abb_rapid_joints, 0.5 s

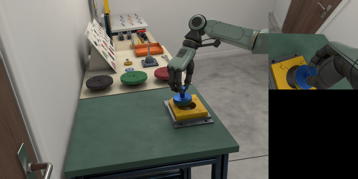R joints 21 2 100 37 -91 -73, 506 -25 116, 2 0 -100, 55 83 1, 23, tips 19 36 148, 31 77 150, 8 78 150, -13 51 67. Torso joints 840. Base. Camera 363 927 582, 32 -85 -43, -95 -30 -10
MoveAbsJ [20.7,2.3,99.7,36.6,-91.3,-73.1], vmax, fine, tool0;
g_MoveTo 22.6;
Set_thumb [19.4,35.6,148.2];
Set_index [30.8,76.7,149.8];
Set_middle [8.0,77.8,149.7];
Set_ring [-13.4,51.4,67.4];
Set_torso [840.3];
Set_base [0.0,0.0,0.0];

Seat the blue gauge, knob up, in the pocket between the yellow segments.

MoveAbsJ [20.3,0.4,101.2,36.9,-92.0,-74.4], vmax, fine, tool0;
g_MoveTo 7.7;
Set_thumb [21.5,59.5,140.2];
Set_index [28.7,64.9,145.9];
Set_middle [7.7,65.9,145.3];
Set_ring [-13.3,50.6,67.8];
Set_base [0.1,0.0,0.0];
